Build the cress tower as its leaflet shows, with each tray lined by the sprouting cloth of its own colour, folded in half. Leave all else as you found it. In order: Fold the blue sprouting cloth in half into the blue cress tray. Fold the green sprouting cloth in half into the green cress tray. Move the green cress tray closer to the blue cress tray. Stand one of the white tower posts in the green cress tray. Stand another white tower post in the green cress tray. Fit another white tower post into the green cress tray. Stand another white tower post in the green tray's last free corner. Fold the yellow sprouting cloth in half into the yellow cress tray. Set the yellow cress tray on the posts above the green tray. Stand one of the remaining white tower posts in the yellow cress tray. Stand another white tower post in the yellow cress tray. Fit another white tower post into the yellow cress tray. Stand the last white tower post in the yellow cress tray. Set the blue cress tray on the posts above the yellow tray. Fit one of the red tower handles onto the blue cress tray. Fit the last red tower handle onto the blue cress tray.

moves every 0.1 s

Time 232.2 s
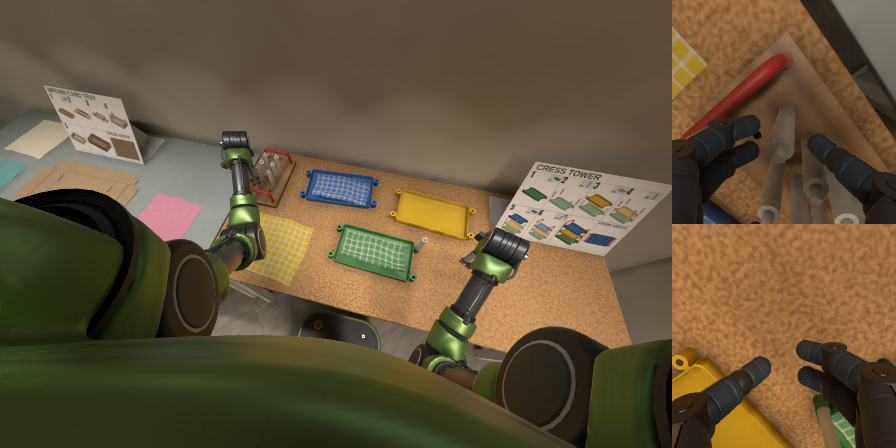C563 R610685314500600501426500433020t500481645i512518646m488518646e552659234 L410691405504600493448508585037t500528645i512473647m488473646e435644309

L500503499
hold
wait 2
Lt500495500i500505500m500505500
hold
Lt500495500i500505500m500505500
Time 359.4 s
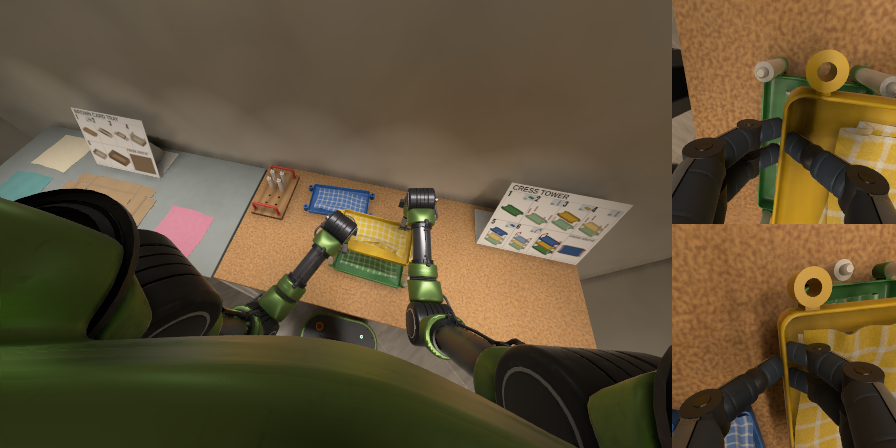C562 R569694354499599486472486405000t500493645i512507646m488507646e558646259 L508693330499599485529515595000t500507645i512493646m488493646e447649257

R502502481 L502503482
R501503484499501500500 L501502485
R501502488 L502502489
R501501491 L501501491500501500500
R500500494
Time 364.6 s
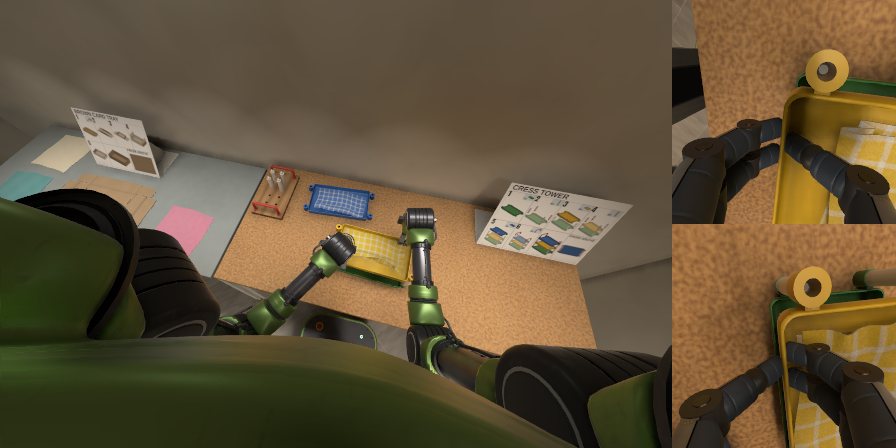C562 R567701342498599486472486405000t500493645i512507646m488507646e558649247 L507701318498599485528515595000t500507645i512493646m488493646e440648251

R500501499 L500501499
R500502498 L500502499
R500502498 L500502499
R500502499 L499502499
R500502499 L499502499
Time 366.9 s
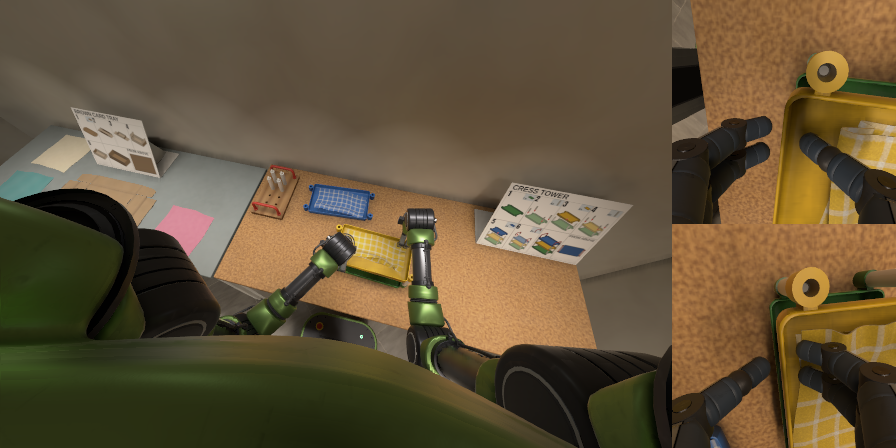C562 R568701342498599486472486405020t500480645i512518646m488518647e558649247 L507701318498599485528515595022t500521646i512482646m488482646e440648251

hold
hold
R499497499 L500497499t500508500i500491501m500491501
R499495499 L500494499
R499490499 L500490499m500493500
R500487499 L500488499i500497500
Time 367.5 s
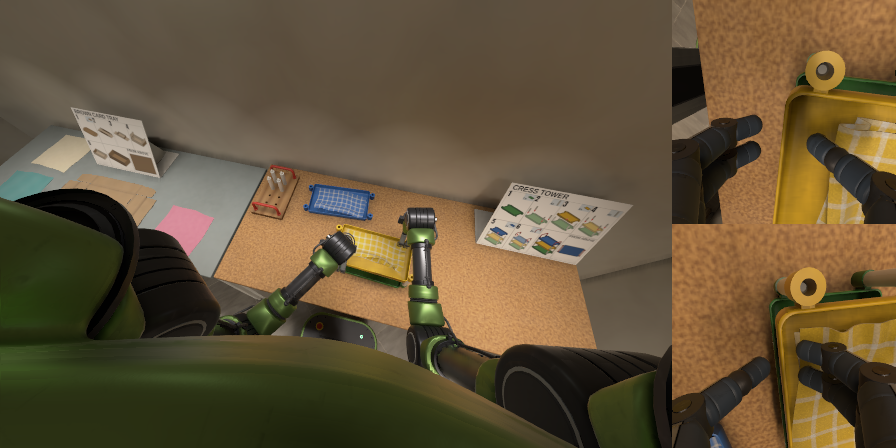C562 R567700342498599486472486405020t500480645i512518646m488518647e558649247 L507699318498599485528514595036t500527646i512474647m488474647e440648251

R500487499 L499487499
R501488499 L499486500
R501488499 L498484502
R502485498 L496481504
R504481497500502500500 L493480508500497500500
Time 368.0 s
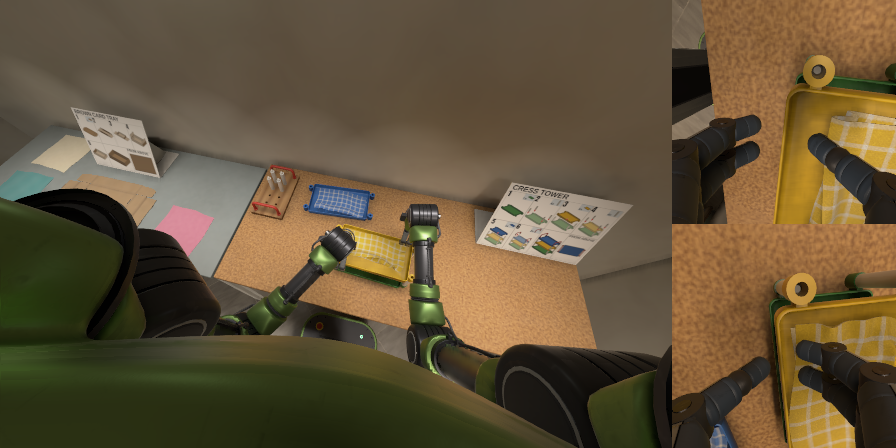C562 R568694342498599486472486405020t500480645i512518646m488518647e558649248 L506693319498599485528514595037t500528646i512474647m488474646e440649251

R508478495501504500500 L490480512501494500500
R513475492502506499500 L484482520501491500500
R519474487502508499500 L479483526502490501500
R526474481502510499500 L474484534502489501500
R531474477502510499500 L470485540502488501500
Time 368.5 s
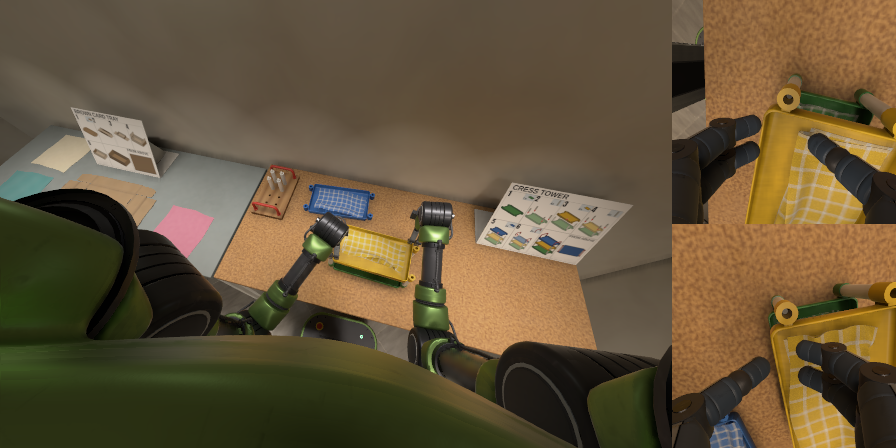C562 R575684338498599489462489408020t500480645i512518646m488518647e558649245 L499686329500599487516513598037t500528646i512474647m488474646e444649253

R536476474502511499500 L466485547502488501500
R538477473502510499500 L462487550502488501500
R539480472502511499500 L460488554503488501500
R538482473503511499500 L458489555503488501500
R537485474503511498500 L458490556503489502500
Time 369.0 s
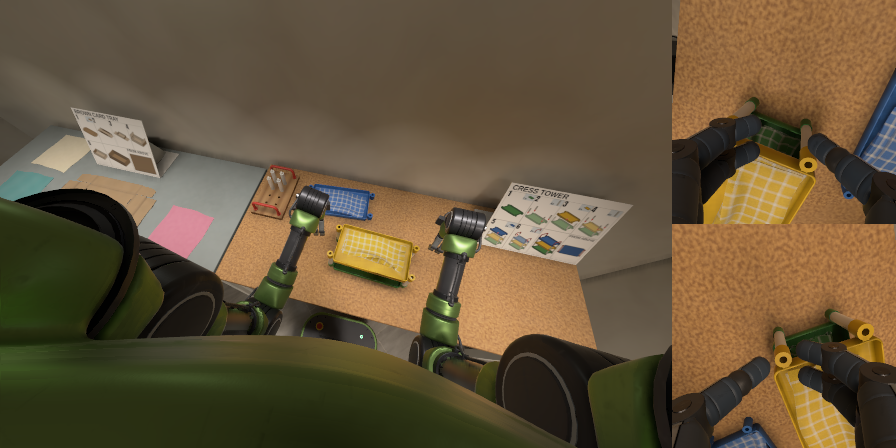C562 R590676327497600493449492414020t500480645i512518646m488518647e558649240 L484681350501599490499510599037t500528646i512474647m488474646e450649261

R535487476503511498500 L458492555502489502500
R534489478502512498500 L460493554502489502500
R533491479502512498500 L461494552502488501500
R533491480503513498500 L463495549502489501500
R532493480503512498500 L465496547502489501500
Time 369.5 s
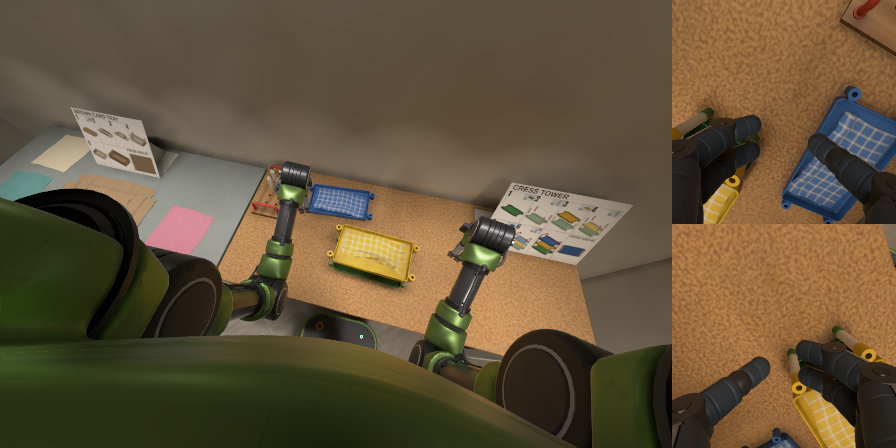C562 R604672319498600497435497424020t500480645i512518646m488518647e558649236 L468679372501600492484509598037t500528646i512474647m488474646e453648277

R529494482503511498500 L466497545501490501500
R525496484502510499500 L466497545501490500500
R519498487501508499500 L466497545501490500500
R514499491501506499500 L466497545501490500500
R509499494 L467497545501491500500
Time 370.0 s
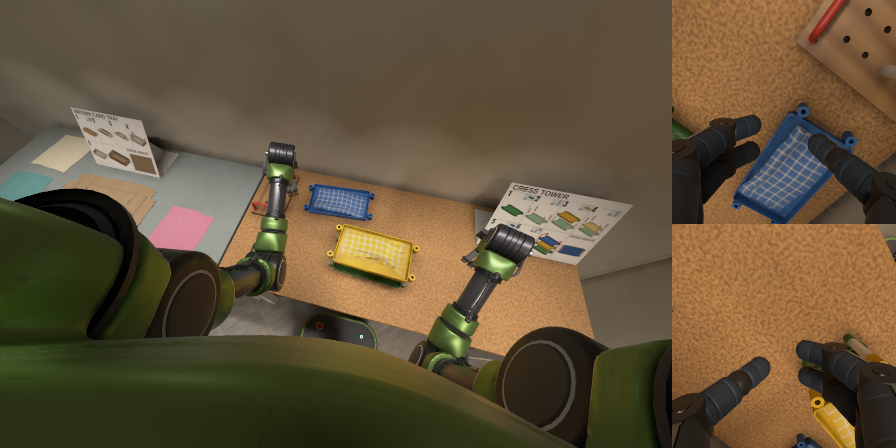C562 R613671314499600500426499432020t500480645i512518646m488518647e557649235 L454678391502600492470508595037t500528646i512474647m488474646e452643293

L467498544500491500500
L467498544501491500500
L466498544501490501500
L467497544501490501500
L467497543500490501500
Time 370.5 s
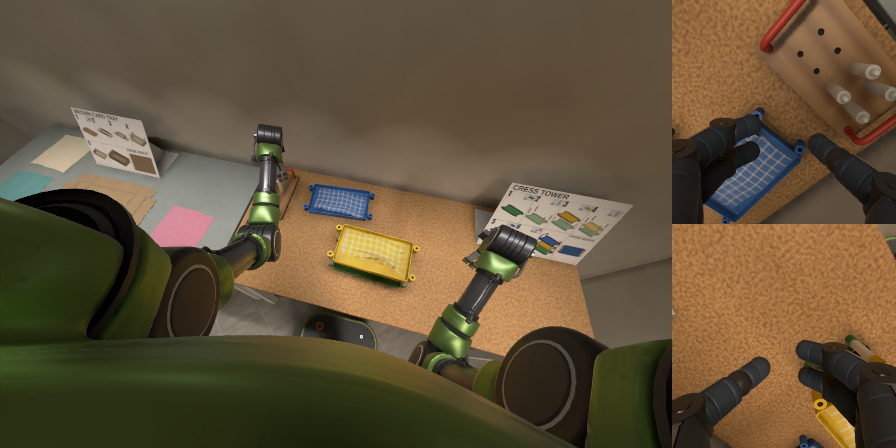C562 R614671313500600500426500433020t500480645i512518646m488518647e557649235 L441678409503600493457508590037t500528646i512474647m488474646e449635310

L470498540500491500500
L473498536501492500500
L479499528501494500500
L484498521501495500500
L491498511
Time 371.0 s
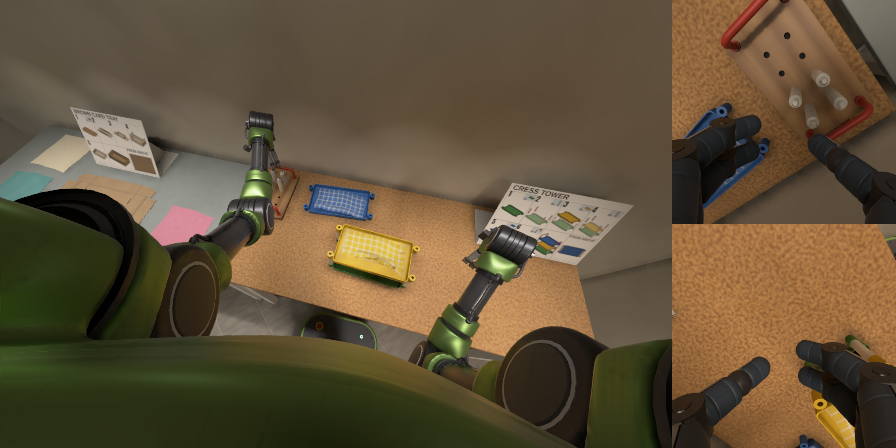C562 R614671313500600500426500433020t500480645i512518646m488518647e557649235 L432677422504600493449508586037t500528646i512474647m488474646e445624323

L496498505
L499499500
hold
hold
R500500499 L500500499
R500504499e501504501 L500504499e500503501
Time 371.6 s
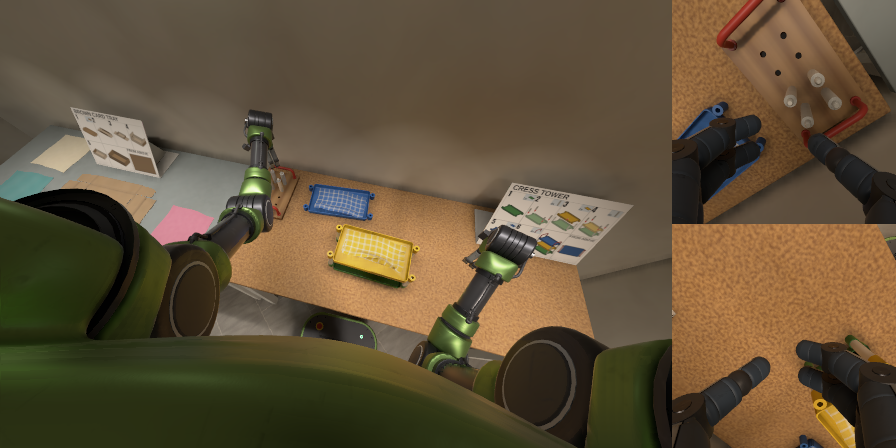C562 R614671313500600500426500433020t500480645i512518646m488518647e557649235 L431677423504600493448508585037t500528646i512474647m488474646e444622325

R500512499e501512501 L500511499e500511501
R500521499e501521501 L500520498e500520501
R500530499e500526500 L500529498e500525501
R500532499e500528499 L500532499e500527501
R500532499e500528500 L500531499e500527501
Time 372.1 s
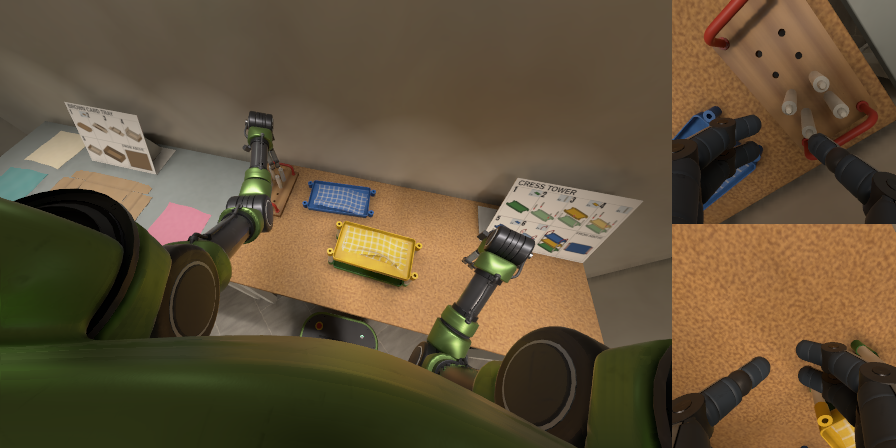C563 R615681310500600500426500433020t500480645i512518646m488518647e558657232 L432688420504600493448508585037t500528646i512474647m488474646e446630322

R500529499e500528500 L500529499e500527501
R500528499e501528501 L500527499e500527501
R500527499e501528501 L500527499e500527501
R500524499e502528502 L500523499e500527501
R500517499e502524504 L500516499e500523501
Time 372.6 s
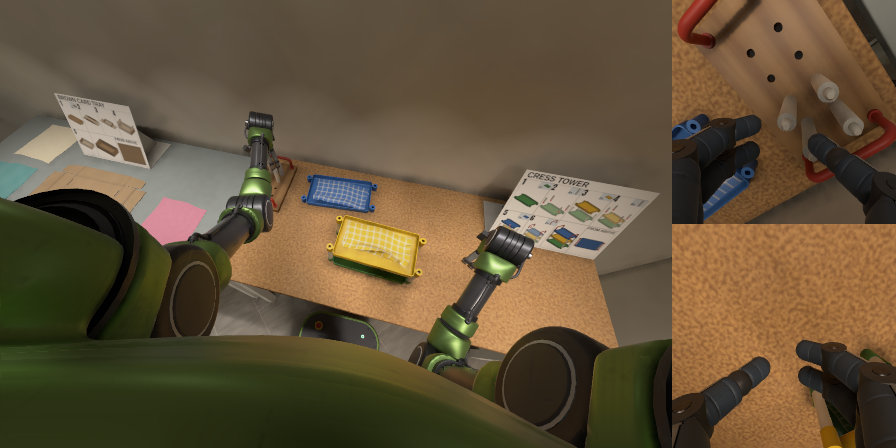C563 R615678310500600500426500433020t500480645i512518646m488518647e558655231 L431684419504600493448508585037t500528646i512474647m488474646e445628321

R500508499
hold
hold
hold
L500502498
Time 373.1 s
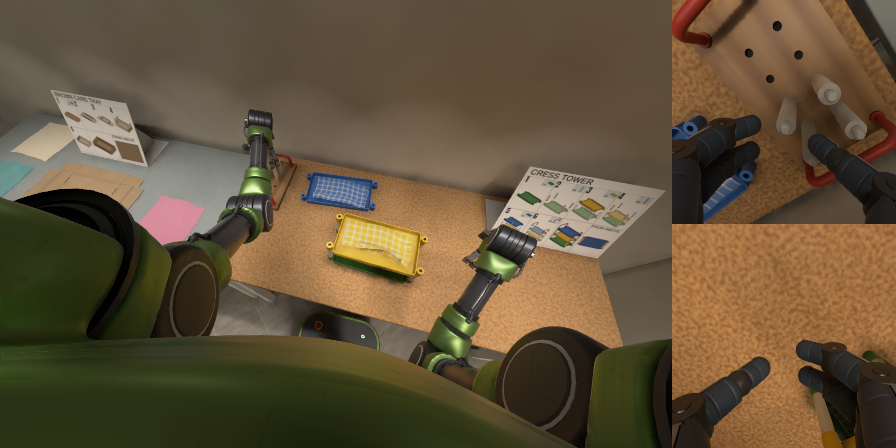C563 R614677311500600500427500432020t500480645i512518646m488518647e558655233 L430683419504600493448508585037t500528646i512474647m488474646e445628322

L500504499
L500508499
L499511499
L499513499
L499513499
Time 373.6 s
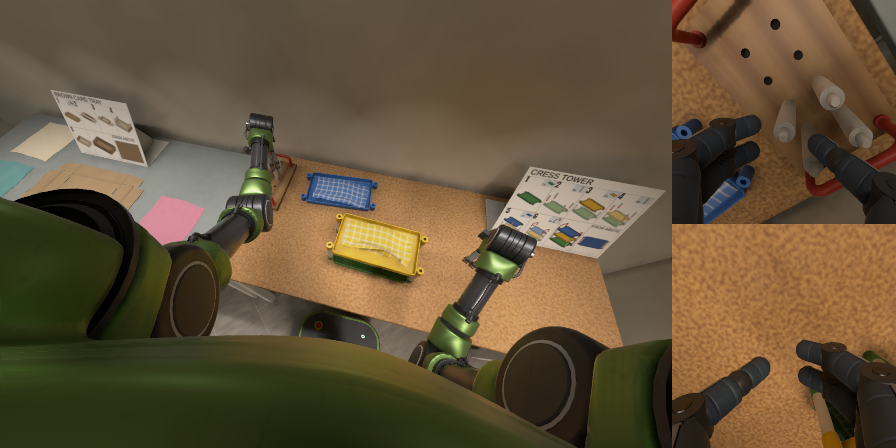C563 R614677311500600500427500432020t500480645i512518646m488518647e558655233 L430687419504600493448508585037t500528646i512474647m488474646e445628322

L500514499
L500514499
L500514499
L500513499
L500511499
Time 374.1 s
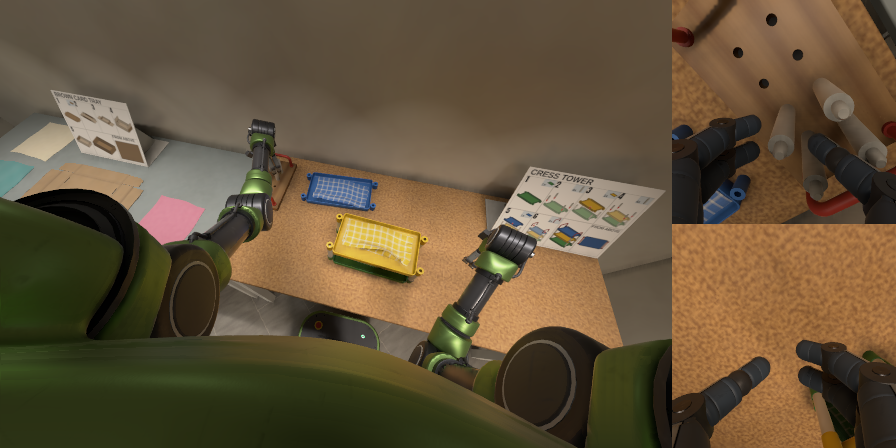C563 R614677311500600500427500432020t500480645i512518646m488518647e558655233 L430693420504600493447508585037t500528646i512474647m488474646e445628322

L500508499
L500505498
hold
hold
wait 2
Lt500495500i500506500m500504500
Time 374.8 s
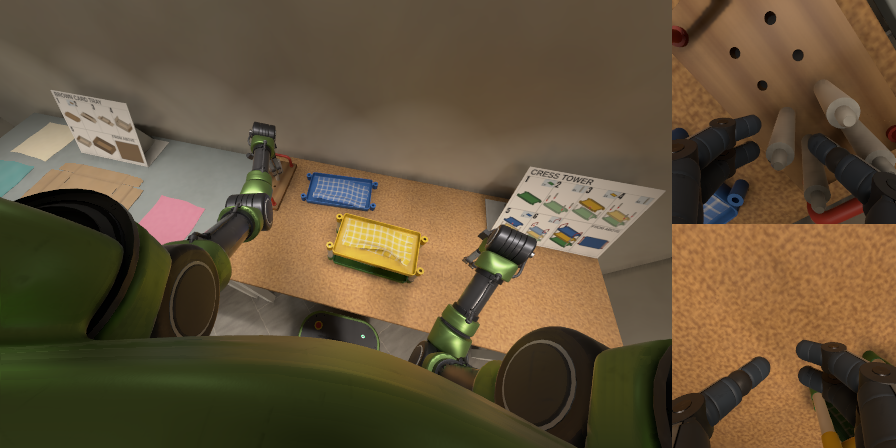C563 R614677311500600500427500432020t500480645i512518646m488518647e558655233 L430695419504600493448508585037t500528646i512474647m488474646e445628322

hold
Lt500495500m500504500
Lt500495500i500506500m500504500
Lt500495500i500506500m500504500
Lt500495500i500506500m500504500
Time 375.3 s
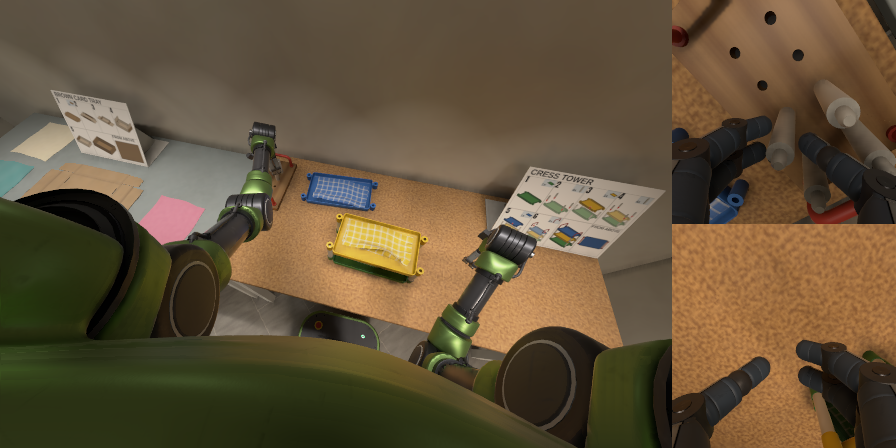C563 R614677311500600500427500432020t500480645i512518646m488518647e558655233 L430695419504600493448508585021t500519646i512483647m488480646e445628322

Lt500495500i500506500m500504500
Lt500495500i500506500m500504500
Lt500495500i500506500m500504500
Lt500497500i500506499m500504500
Lt500499499i500502499m500501500
Lt500487494i500510495m500509497
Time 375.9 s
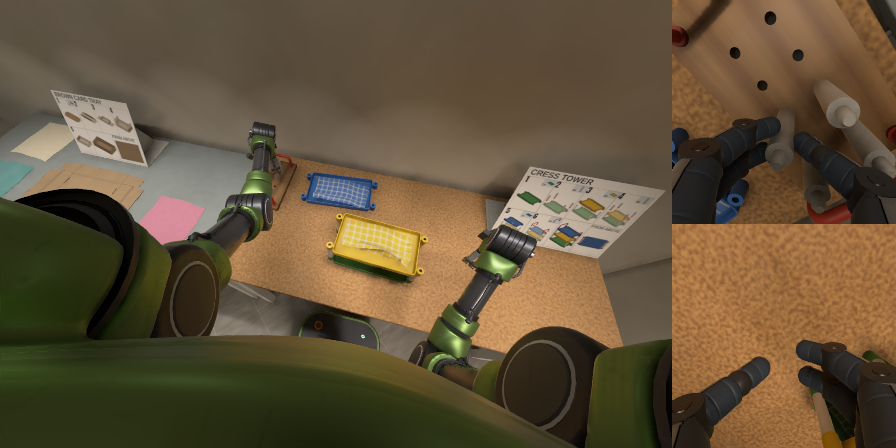C563 R615677311500600500427500432020t500480645i512518646m488518647e558655233 L430695419504600493448508585012t500516646i512489647m488484647e445628322

Lt500475486i500519490m500518492
Lt500468481i500525487m500525488
hold
Lt500472483m500526487
Li500521489
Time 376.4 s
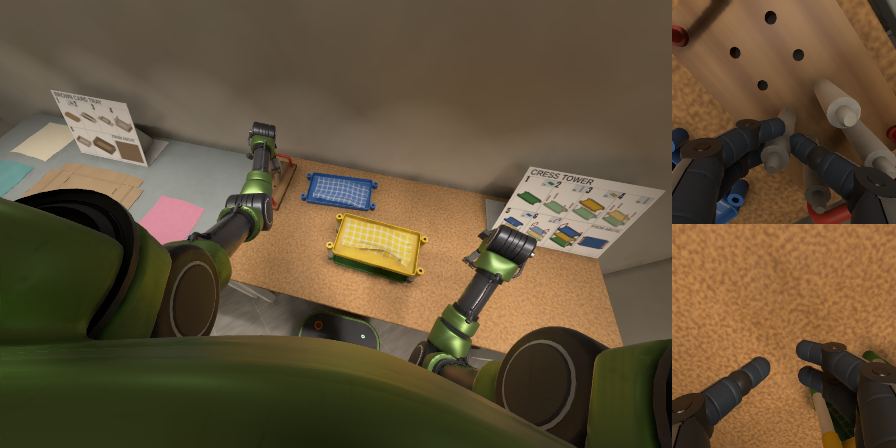C563 R614677311500600500427500432020t500480645i512518646m488518647e558655233 L430695419504600493448508585006t500511644i512492645m488484646e445628322

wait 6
L500499499
hold
hold
L500496499
L500493499
L500491499t500473484m500527486
L500491499
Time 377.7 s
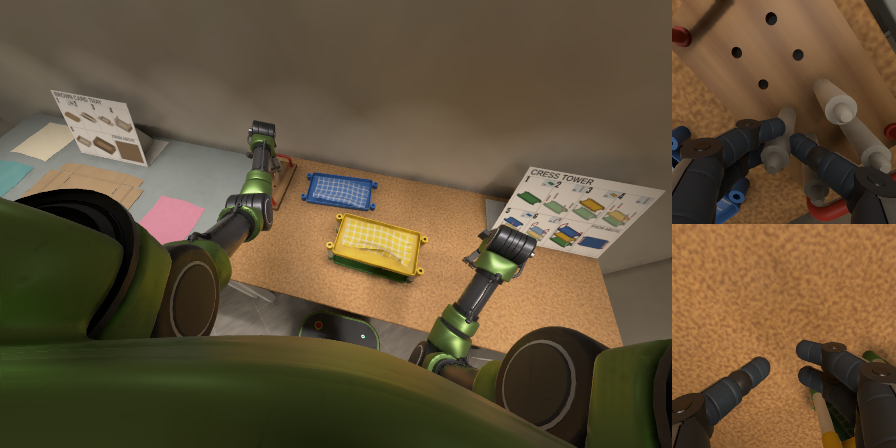C563 R614677311500600500427500432020t500480645i512518646m488518647e558655233 L430693420504600493447508585006t500512644i512492645m488484646e445628322

L500490499
L500490499
L500490499
L500490499
L500489498
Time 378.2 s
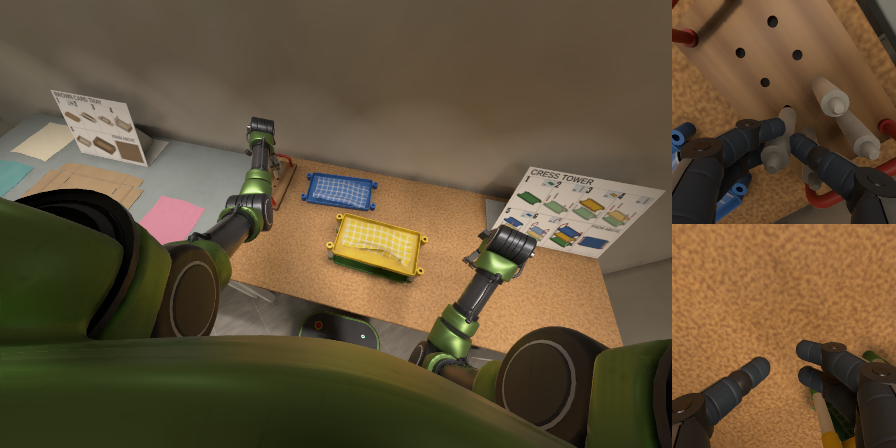C563 R615677311500600500427500432020t500480645i512518646m488518647e558655233 L430690420504600493448508585006t500512644i512492645m488485646e445628322

L500487498
L501482498
L501477498
L503471498500501500500
L504467497
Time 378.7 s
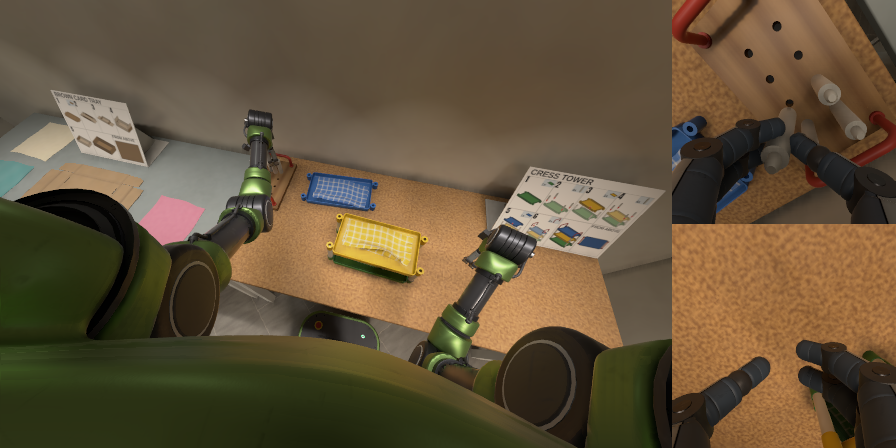C563 R615677311500600500427500432020t500480645i512518646m488518647e558655233 L431682419504600493448508585006t500512644i512492645m488485646e445628322

L505463497
L507461496t500473485i500520490m500527485
L508462495500501500500
L510465494
L512472494500503500500
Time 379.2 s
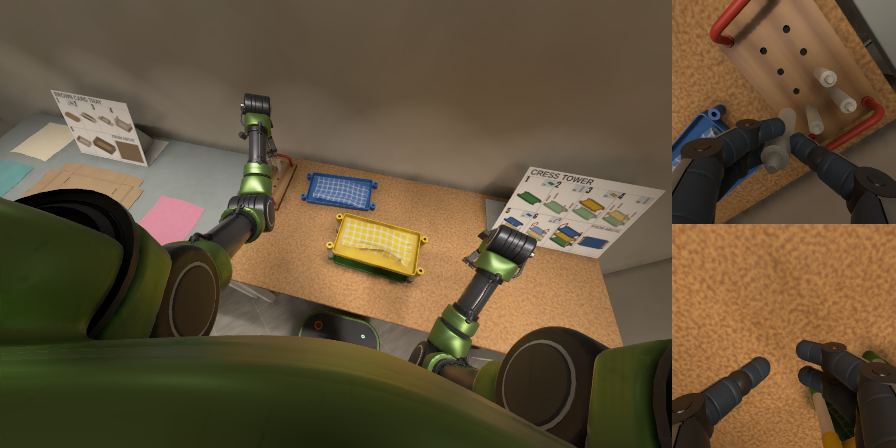C563 R614677311500600500427500432020t500480645i512518646m488518647e558655233 L433669418504600494449508586006t500512644i512492645m488484646e446628322

L515477492500504500500
L519481489500506500500
L525483486500507500500
L532485482500508500500
L539486478499508500500
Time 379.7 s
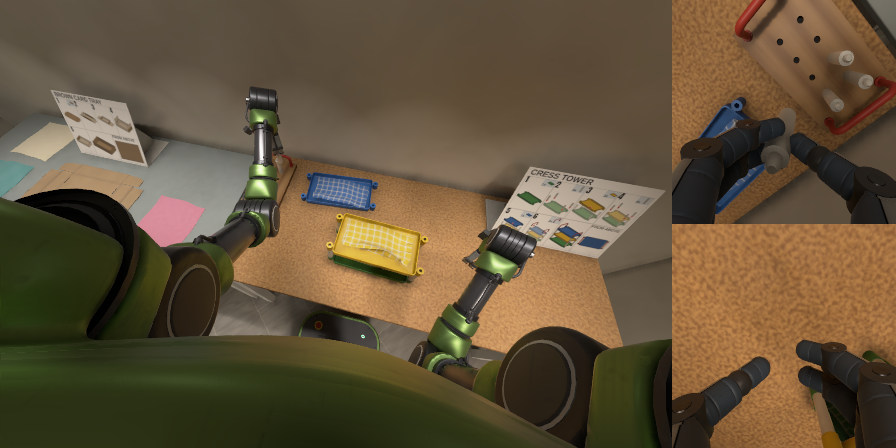C563 R615677311500600500427500432020t500480645i512518646m488518647e559655233 L443660414503600494457507590006t500512644i512492645m488484646e449631320

L545486474499508500500
L550487472499509500500
L554488469500509500500
L557489467500509500500
L560490465500508500500
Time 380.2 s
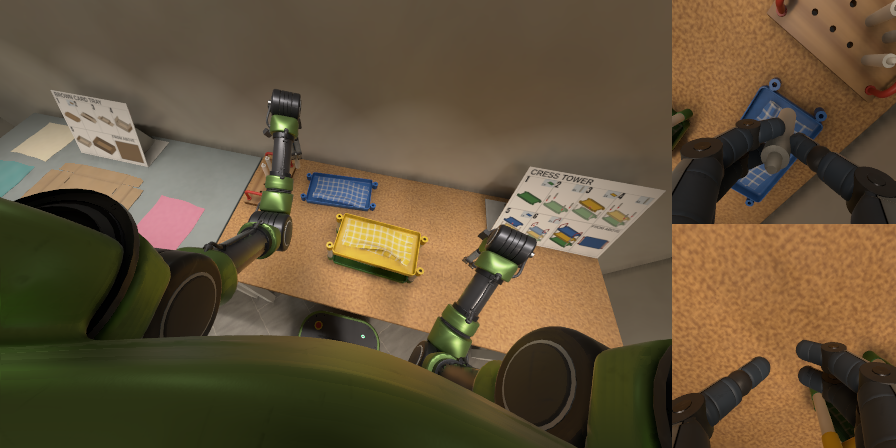C563 R614677311500600500427500432020t500480645i512518646m488518647e558655233 L464656402502600493468507594006t500512644i512492645m488484646e457636313

L562491464500508500500
L563492463499509500500t500474485m500528484
L563493463499509499500
L562494463499509499500
L561495464500508499500
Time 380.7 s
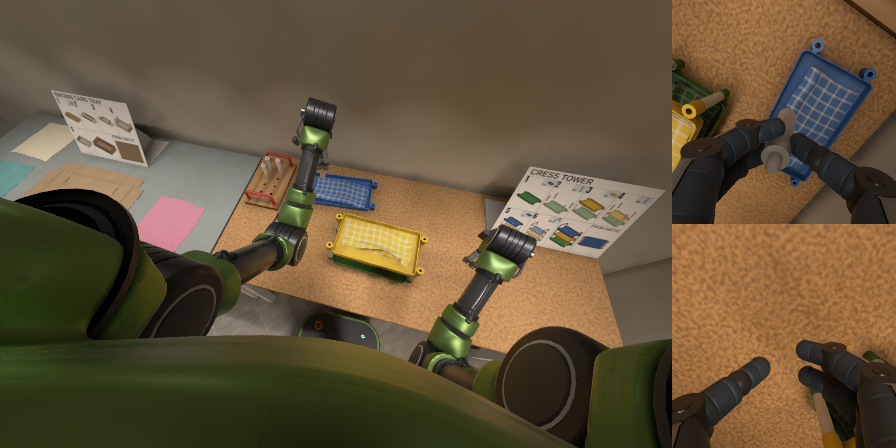C563 R614677312500600500427500432020t500480645i512518646m488518647e558655233 L489653388501600492479508598006t500512644i512492645m488485645e466640306

L559496464500508500500
L556497465500508500500
L554498465499509500500
L554499466500509499500
L555499464500509499500
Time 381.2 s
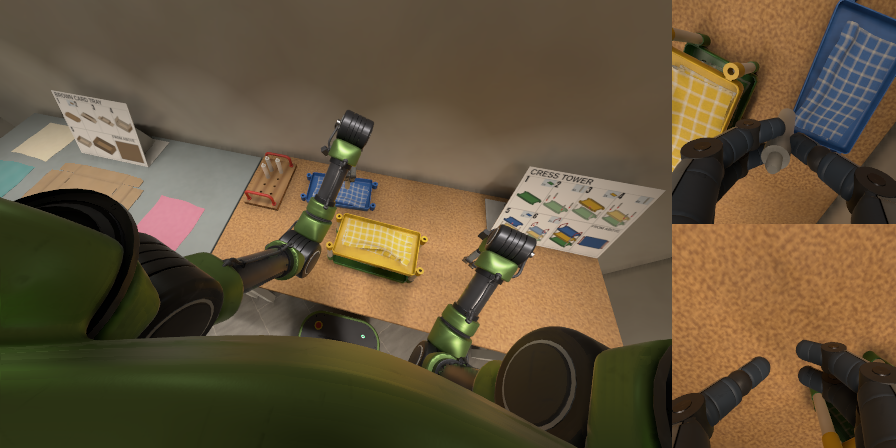C563 R614677312500600500427500432020t500480645i512518646m488518647e558655233 L512652375500600493491507599006t500512644i512492645m488485645e475641299

L556500462500508499500
L558500460500508500500
L560500459499508500500
L560500459500509500500
L560500458500509499500
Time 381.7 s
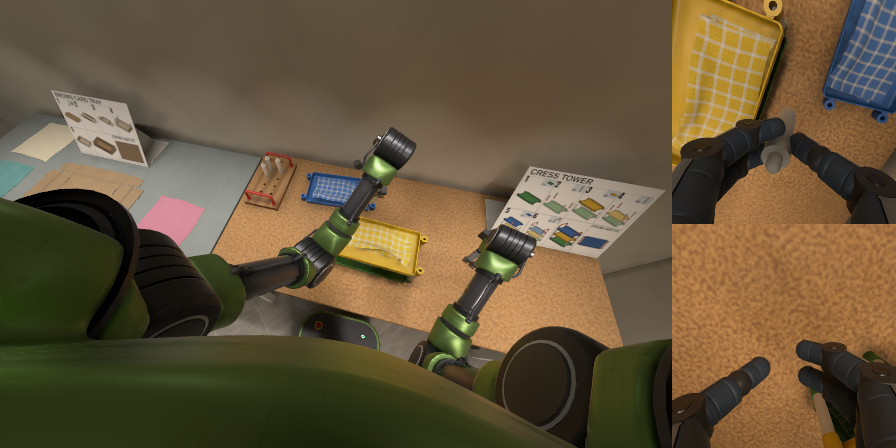C563 R614677312500600500427500432020t500480645i512518646m488518647e558655233 L536652360499600493503507600006t500512644i512492645m488485645e484641293

L559501458500509499500
L557501459500508499500
R499499499 L555501460499508500500
L550500464500508500500
L535500474
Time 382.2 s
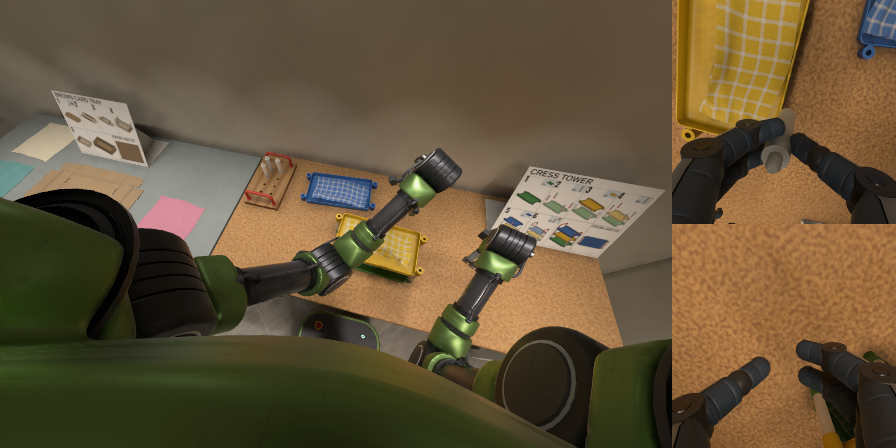C563 R612677311500600500427500432020t500480645i512518646m488518647e556655232 L557653343498600493514508599006t500512644i512492645m488485645e493638287

L518500486500503499500
hold
hold
L498499499
hold
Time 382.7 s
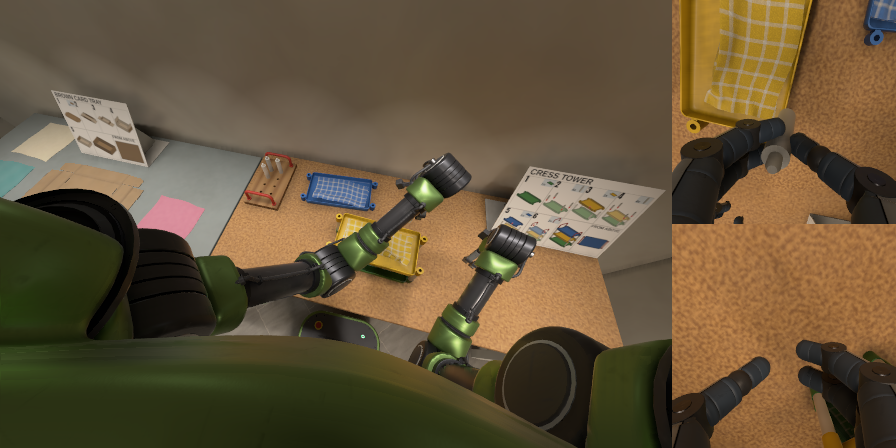C563 R612677311500600500427500432020t500480645i512518646m488518647e557655232 L560653341499600492515508598006t500512644i512492645m488485645e495637286

hold
hold
L498499499
hold
Lt500474486i500519491m500529484
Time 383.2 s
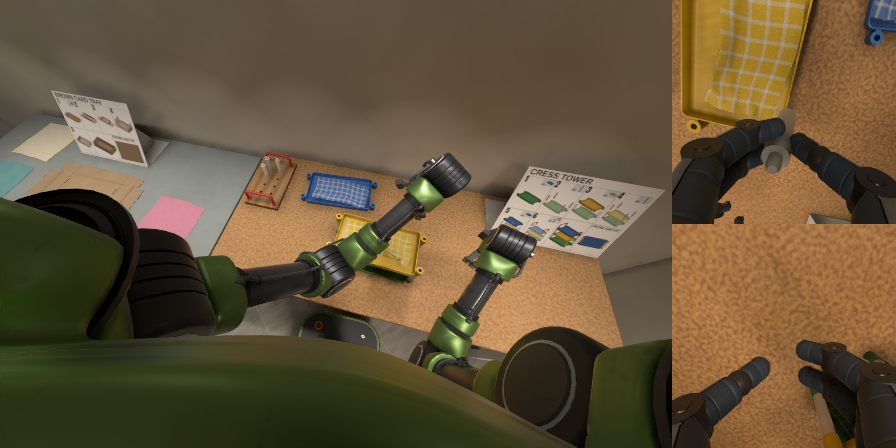C563 R612677311500600500427500432020t500480645i512518646m488518647e556655232 L560653341499600492515508598006t500512644i512492645m488485645e495637286

hold
hold
L512500489500503500500
L525501481500506500500
L533501475500508500500
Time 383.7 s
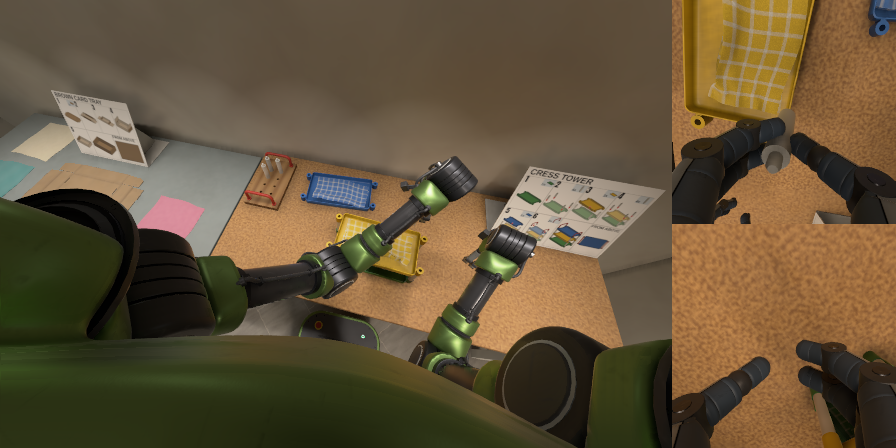C563 R614677312500600500427500432020t500480645i512518646m488518647e558655233 L567654339498600492520508598006t500512644i512492646m488485645e498636286

L533502476500508500500
L527502480500508500500
L521504484500507500500
L514506489500505499500
L510509492500503499500
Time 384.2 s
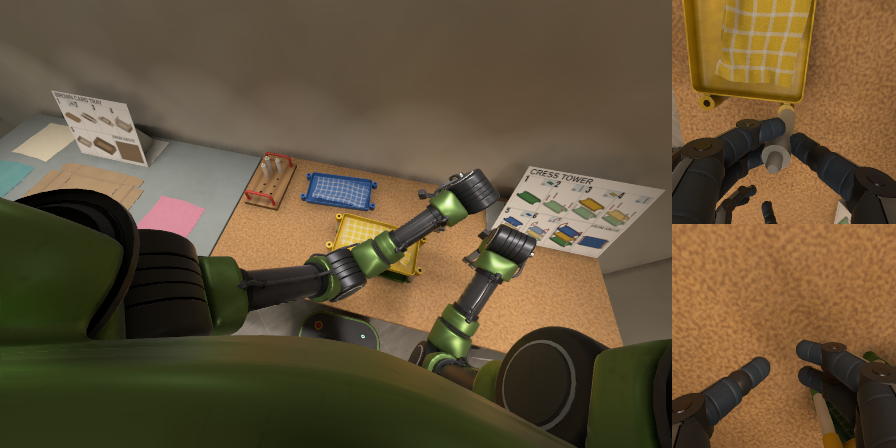C563 R612677311500600500427500432020t500480645i512518646m488518647e556655232 L575655332497600493528508596006t500512644i512492646m488485645e501634283

L506511494
L503512496
L502510497
L500508498
hold
